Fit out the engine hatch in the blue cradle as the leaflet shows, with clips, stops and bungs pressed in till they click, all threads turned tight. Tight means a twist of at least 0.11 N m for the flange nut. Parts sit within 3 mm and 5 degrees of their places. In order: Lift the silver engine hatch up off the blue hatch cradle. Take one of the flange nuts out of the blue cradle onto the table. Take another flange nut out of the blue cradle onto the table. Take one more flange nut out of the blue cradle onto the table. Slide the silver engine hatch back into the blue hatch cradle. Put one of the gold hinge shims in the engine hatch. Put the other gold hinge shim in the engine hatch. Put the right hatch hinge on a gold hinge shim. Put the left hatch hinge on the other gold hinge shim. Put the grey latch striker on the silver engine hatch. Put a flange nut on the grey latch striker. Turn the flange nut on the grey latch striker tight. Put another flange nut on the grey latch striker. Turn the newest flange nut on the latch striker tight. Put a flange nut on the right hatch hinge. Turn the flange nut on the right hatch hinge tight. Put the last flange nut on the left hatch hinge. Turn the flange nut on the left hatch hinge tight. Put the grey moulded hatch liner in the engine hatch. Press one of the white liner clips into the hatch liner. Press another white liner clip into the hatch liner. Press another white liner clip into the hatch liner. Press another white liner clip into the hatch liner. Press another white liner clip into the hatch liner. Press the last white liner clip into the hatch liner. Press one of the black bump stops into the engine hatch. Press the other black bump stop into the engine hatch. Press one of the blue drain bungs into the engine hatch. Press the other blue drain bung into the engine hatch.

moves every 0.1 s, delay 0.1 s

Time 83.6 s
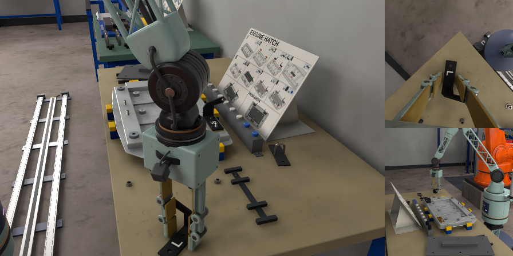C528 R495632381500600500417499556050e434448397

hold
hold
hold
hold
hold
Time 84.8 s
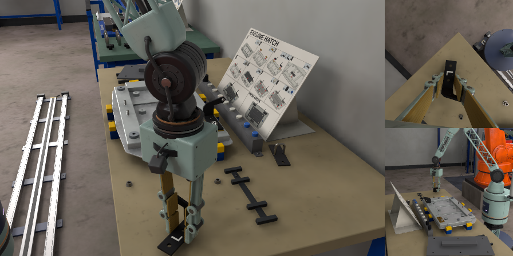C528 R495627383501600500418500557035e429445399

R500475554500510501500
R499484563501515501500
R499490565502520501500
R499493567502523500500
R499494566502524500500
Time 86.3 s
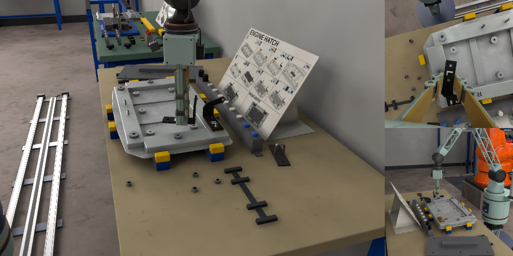C528 R493608481500600498518502598035e417438456

R500494567503525500500
R500493567503526499500
R500494566503526499500
R500495566502526500500
R500494566502527500500
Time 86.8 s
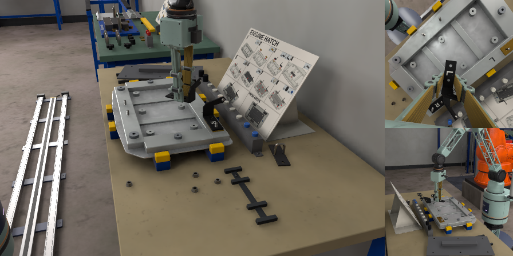C528 R492606515500600498561501579035e416443473

R500494567502528500500
R500494567503528499500
R500495566502526499500
R500497566502523499500
R500500565502518499500
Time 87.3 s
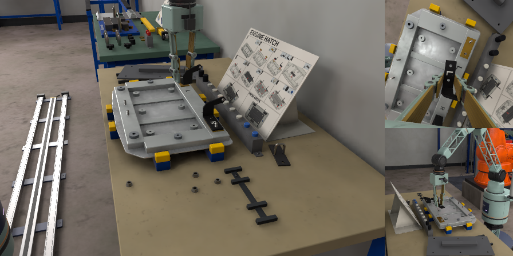C528 R492603545499600498589501546035e417450487

R500509555503511499500
R500518542503505499500
R500521523
R501517510
R501509502502500500500
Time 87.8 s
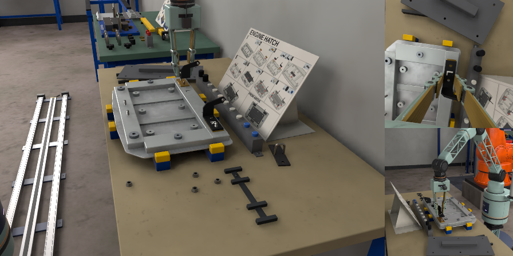C528 R491609570500600499596501528035e420461503

hold
hold
hold
hold
R500500499
R500502499
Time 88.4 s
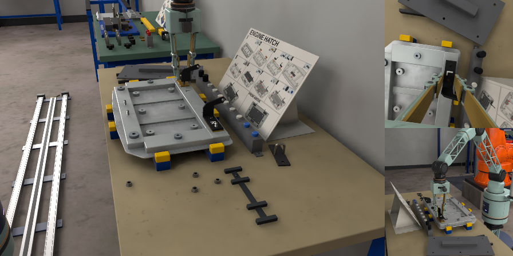C528 R491611571500600500596500528035e420461503

R501504499
R501505500
R500507500
R499509500500500499500
R500509500
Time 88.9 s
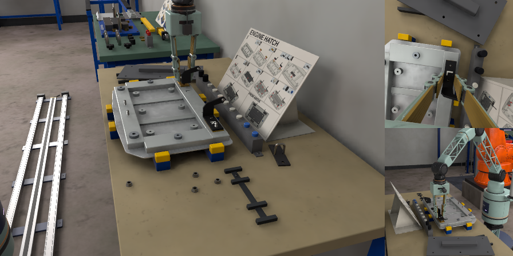C528 R492614570500600500596500528035e421463504

R500507500
R500504500
R500502500
hold
hold
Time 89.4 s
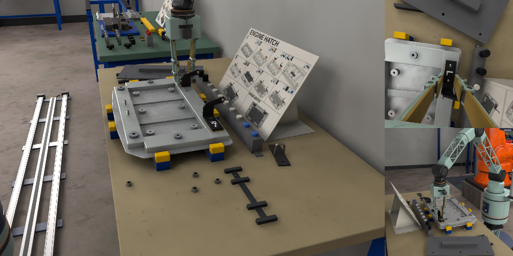C528 R492617570500600500596500528035e422463504

R500501500500500500514
hold
hold
hold
hold
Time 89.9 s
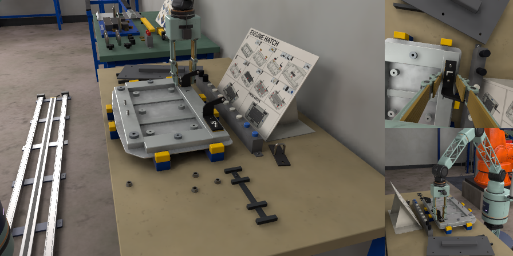C528 R492617570500600500596500528050e422464504

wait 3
R500492500
R500482500
R500465499
R500453499
R502443496
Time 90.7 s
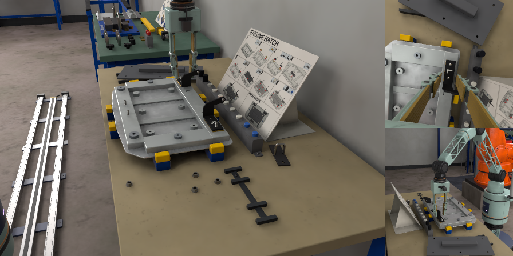C528 R492607570501600500596499528050e419460502

R506443491500501501500
R515452478499502501500
R524462466499503501500
R532479454499504501500
R536489447500504501500
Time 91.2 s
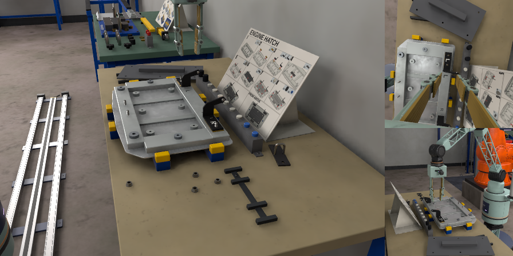C528 R498583560501600500597499526050e415451491

R538499444500504501500
R537504444499504500500
R537508444498504500500
R537508444498503499500
R538509444499503499500
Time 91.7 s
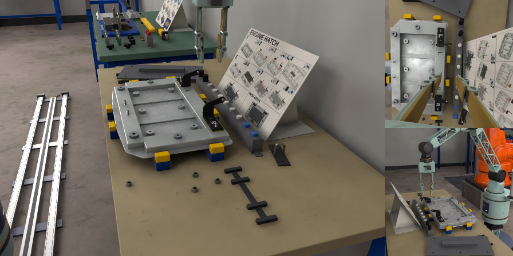C528 R520583529499600501598501518050e426451474

R537508444499504499500
R537508444499504499500
R537509445498503499500
R538509444498503499500
R538509445499503499500
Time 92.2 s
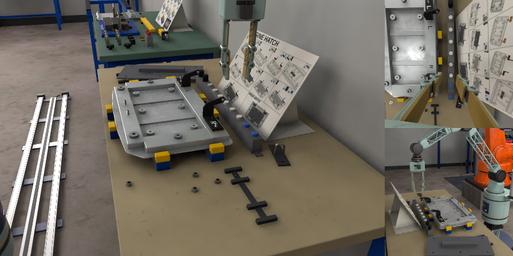C528 R537587503499600501599501513050e436454464

R537510444499503498500
R537512445499503498500
R536517447498503498500
R535523448
R531534454499502499500
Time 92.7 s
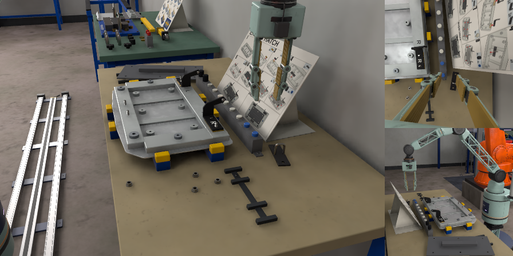C528 R558595472499600501600501508050e452464448

R526543462499502499500
R517547476
R508544488
R502533497
R500522500
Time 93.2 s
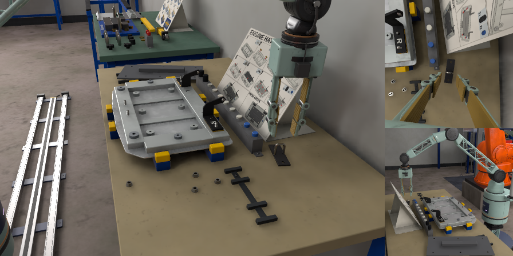C528 R565616460498600501600502506050e463476443

R500509501
R500502501
hold
hold
hold
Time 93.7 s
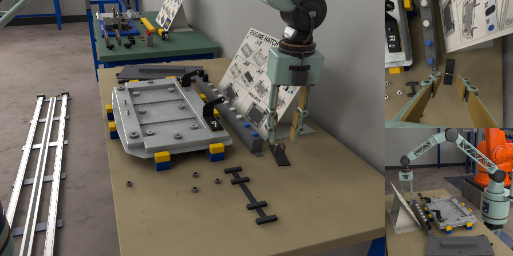C528 R565618461500600500600500506050e464477444

R500506500
R500512500
R500522500
R500527500
R501526500
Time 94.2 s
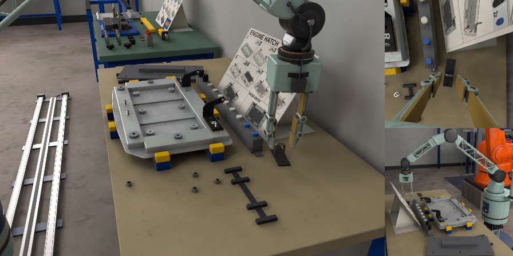C528 R565626461500600500600500506050e466480444

R500520500
R500512500
R500509500
R500505500
hold
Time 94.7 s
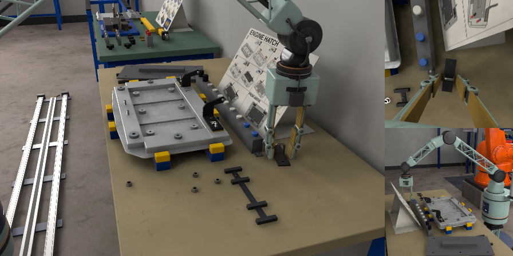C528 R565632461500600500600500506050e468483445

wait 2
R500502500500500500490
R500502500500500500490
R500502500500500500490
R500502500500500500490
R500502500500500500490
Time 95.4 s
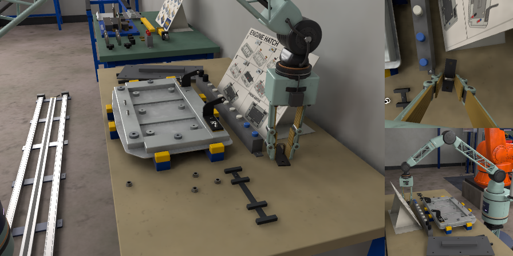C528 R565632461500600500600500506040e468483445

R500502500500500500490
R500502500500500500490
R500502500500500500489
hold
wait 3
R500494500
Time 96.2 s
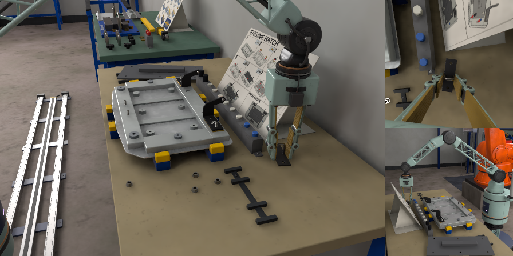C528 R565632461500600500600500506035e468483445

R500484500
R500465500
R499449500
R496439501
R490439504
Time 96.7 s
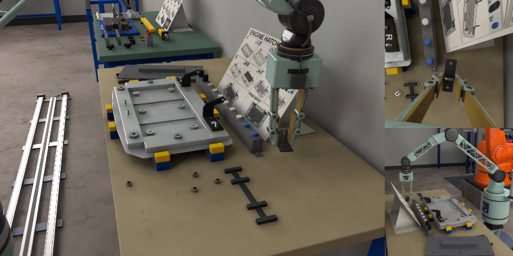C528 R565617461501600500600499506035e464477444

R476448510
R461459516
R448473522
R441484525
R437493526500499502500
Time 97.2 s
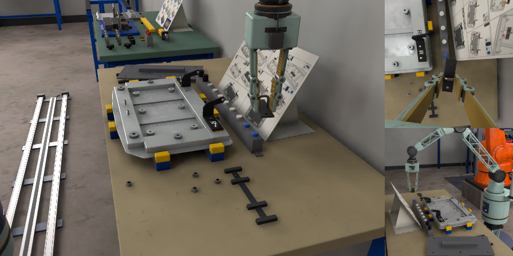C528 R544595469502600500600498506035e441454447

R437498526
R437501525500498503500
R437502525500498503500
R437503526501498503500
R436503526501497503500
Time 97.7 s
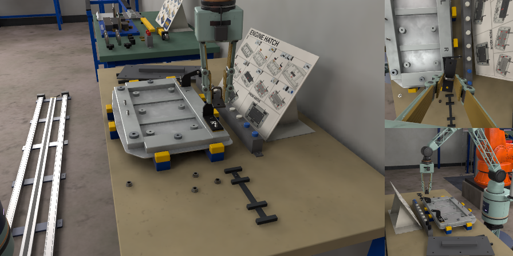C528 R512596482503600500600498509035e421440452

R436503526500497503500
R437503526500496502500
R437503526501496502500
R436504526501496503500
R436503526501495503500
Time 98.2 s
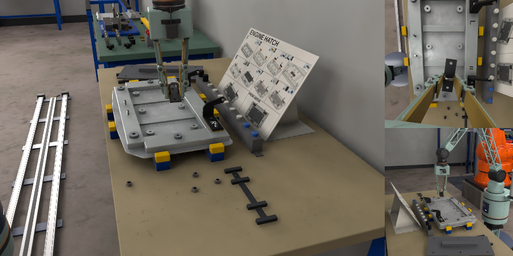C528 R479597495503600499599497515035e402431457

R437504526501494503500
R438508525501494503500
R441515524501494503500
R452523519501494503500
R467528513501495503500
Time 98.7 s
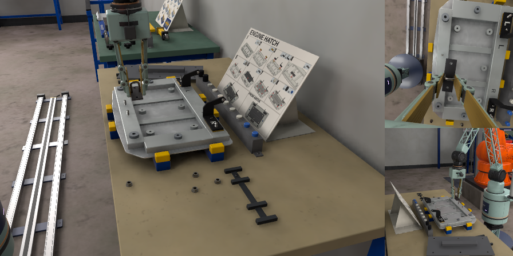C528 R451602507503600499597498525035e390427461

R482527507
R493519503
R498509500
R500503500
hold
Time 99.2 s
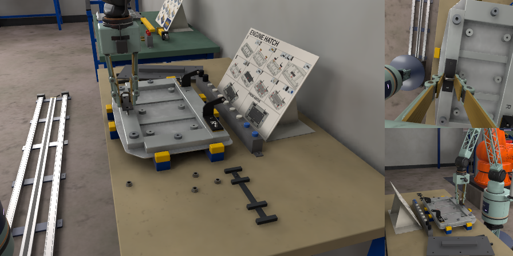C528 R445612509500600500596500528035e392430468

hold
R500501501500499500500
R500502501
R500504501
R500505500
R500508500
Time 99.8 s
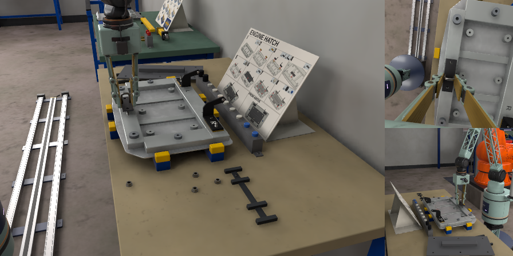C528 R445613510500600500596500528035e394431469

R500509500
R500508500
R500505500
R500503500
R500502500
